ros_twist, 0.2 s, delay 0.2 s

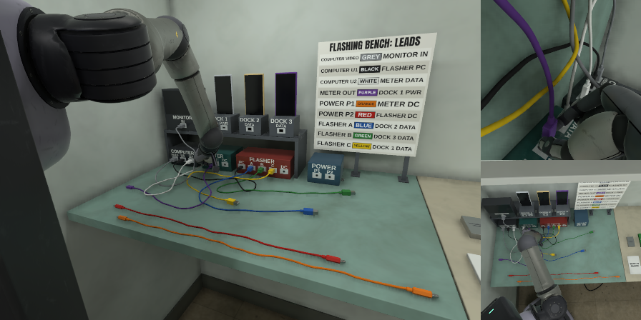R 598 -296 35, 60 -49 -64, 52 84 -16, 4, tips 14 29 104, 13 53 105, 6 38 52, -8 37 46. Base. Camera -330 -268 362, 94 -13 -33, -16 -99 -5

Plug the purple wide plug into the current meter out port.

twist: {linear: {x: 0.014, y: -0.008, z: 0.000}, angular: {x: 0.06, y: -0.05, z: -0.06}}
gripper: {position: 0.000}
thumb: {thumb_x: 0.000, thumb_y: 0.000, thumb_z: 0.000}
index: {index_x: 0.000, index_y: 0.000, index_z: 0.000}
middle: {middle_x: 0.000, middle_y: 0.000, middle_z: 0.000}
ring: {ring_x: 0.000, ring_y: 0.000, ring_z: 0.000}
cmd_vel: {linear: {x: 0.000, y: 0.000}, angular: {z: 0.00}}
